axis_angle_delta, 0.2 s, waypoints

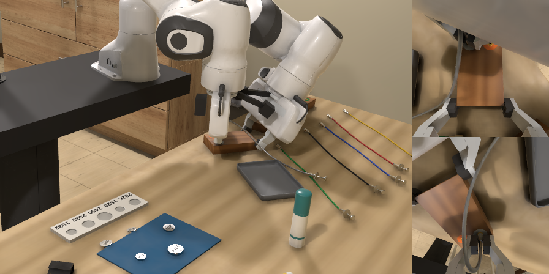R 642 32 37, 0 0 -100, 59 -81 0, 6. L 674 115 18, -26 -46 -85, -87 50 0, 60. Camera 1353 -901 560, -57 71 -41, 76 65 7

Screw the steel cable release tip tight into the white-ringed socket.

right position: 0.1 0.0 0.0; rotation: 0.00 0.00 -1.00 18.8; gripper: 0.5
left position: 0.0 0.0 0.0; rotation: 0.03 0.05 -1.00 0.3; gripper: 5.6
